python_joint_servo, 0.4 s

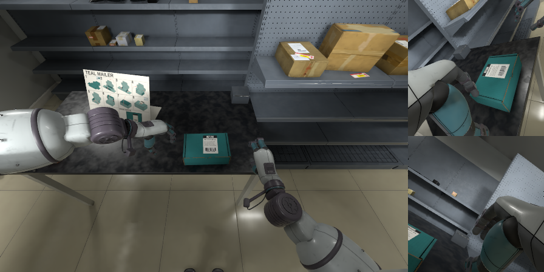R joints -3 41 -21 133 128 40 -102, 529 -211 901, 74 2 -67, 67 2 74, 50, tips 21 23 153, 30 93 155, 6 93 154. L joints 88 69 -92 130 50 -41 30, 547 172 936, 6 -5 -100, -73 68 -8, 62, tips 21 -17 154, 30 -99 155, 5 -99 155. Torso joints 511. Base. Head 0 52. Camera 170 -1 1475, 62 0 -78, 0 -100 0
right.servo_j([-0.054, 0.712, -0.373, 2.328, 2.239, 0.701, -1.787])
right.gripper.move(0.050)
right.move_thumb(0.021, 0.023, 0.153)
right.move_index(0.030, 0.093, 0.155)
right.move_middle(0.006, 0.093, 0.154)
left.servo_j([1.532, 1.206, -1.601, 2.265, 0.878, -0.712, 0.532])
left.gripper.move(0.062)
left.move_thumb(0.021, -0.017, 0.154)
left.move_index(0.030, -0.099, 0.155)
left.move_middle(0.005, -0.099, 0.155)
torso.move(0.511)
base.move(0.000, 0.000, 0.000)
head.move(0.000, 0.902)

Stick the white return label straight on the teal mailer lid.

right.servo_j([-0.059, 0.713, -0.372, 2.330, 2.236, 0.701, -1.784])
right.move_thumb(0.022, 0.023, 0.153)
right.move_index(0.030, 0.093, 0.154)
right.move_middle(0.006, 0.094, 0.154)
left.servo_j([1.532, 1.208, -1.602, 2.266, 0.880, -0.712, 0.529])
left.move_index(0.030, -0.100, 0.155)
